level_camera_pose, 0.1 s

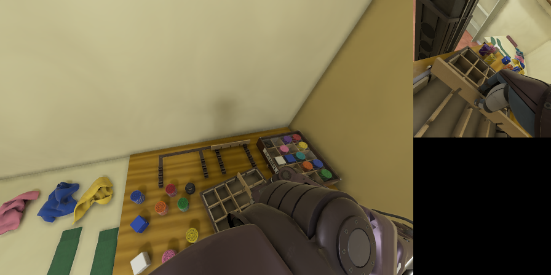R 219 655 156, 0 100 0, -92 0 -39, 1, tips 12 32 104, 20 45 105, 5 45 105, -8 36 47, -18 35 42. Base. Camera 1586, 0 78 63, 100 0 0
R555664289500600500408500461001t500500500i500500500m500500500r500500500l500500500 B500500500

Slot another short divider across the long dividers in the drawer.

R555664288500600500409500459001t502514495i498492497m499493497
